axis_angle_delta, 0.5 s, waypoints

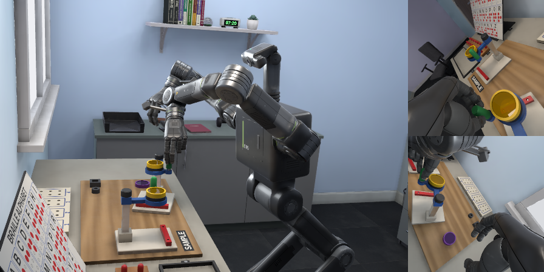R 372 -244 260, 0 0 -100, 94 34 0, 40, tips 15 19 124, 24 74 125, 6 74 125, -10 40 66, -21 39 60. L 431 24 193, -1 4 -100, -34 -94 -3, 10, tips 16 -31 124, 24 -58 126, 7 -55 125, -10 -43 55, -22 -42 51. Base. Camera 973 1408 669, -42 -87 -25, -91 41 7

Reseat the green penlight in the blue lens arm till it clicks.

right position: 0.1 0.0 0.0; rotation: 0.44 0.88 -0.16 0.1; thumb: 0.0 0.0 0.0; middle: 0.0 0.0 0.0; ring: 0.0 0.0 0.0; little: 0.0 0.0 0.0
left position: 0.0 -0.1 -0.1; rotation: -0.10 0.89 -0.45 0.1; gripper: 0.0; thumb: 0.3 -2.8 -1.1; index: -0.3 1.7 -0.7; middle: -0.2 1.3 -0.8; ring: 0.0 0.0 0.0; little: 0.1 0.1 0.1
base: 0.0 0.0 0.0
